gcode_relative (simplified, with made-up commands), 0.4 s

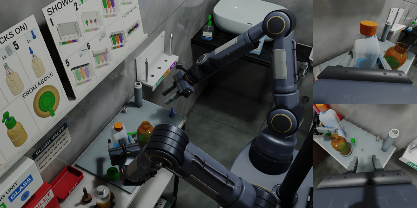R 532 -168 154, 56 47 -68, 65 -76 1, 43. L 596 97 109, 68 -66 -31, -70 -72 0, 70. Base. Camera 100 729 1098, 33 -63 -70, -88 -48 1

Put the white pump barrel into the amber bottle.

T1 G91 G1 X41.7 Y-10.0 Z12.1 A3.1 B-4.6 C-8.3 S42.8
T2 G91 G1 X-21.6 Y20.6 Z18.8 A0.0 B0.0 C0.0 S70.6
